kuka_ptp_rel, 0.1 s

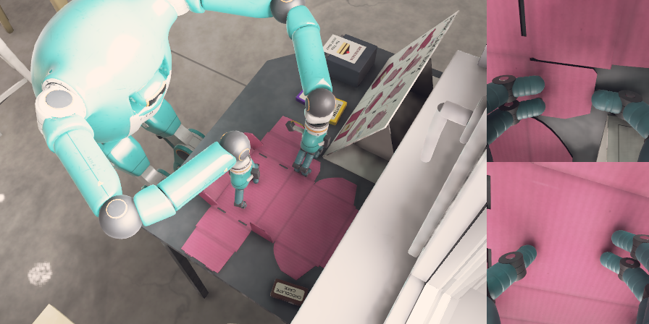R joints 105 53 -74 103 84 -85 -31, 503 -88 18, 2 1 -100, -25 97 0, 67, tips 0 -40 144, 12 49 145, -12 40 146. L joints 111 47 -83 74 101 -70 -43, 608 74 6, -1 -21 -98, 4 98 -21, 40, tips 0 30 130, 12 -28 131, -12 -28 131. Torso joints 342. Base. Camera 915 -529 1185, -35 38 -86, 84 53 -11

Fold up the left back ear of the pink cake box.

R: PTP_REL {A1 0.00, A2 0.03, A3 0.01, A4 0.05, A5 0.00, A6 0.00, A7 0.02}
R: GRIP(74.5)
L: PTP_REL {A1 0.25, A2 0.08, A3 0.14, A4 0.11, A5 0.09, A6 -0.30, A7 0.13}
L: GRIP(38.6)
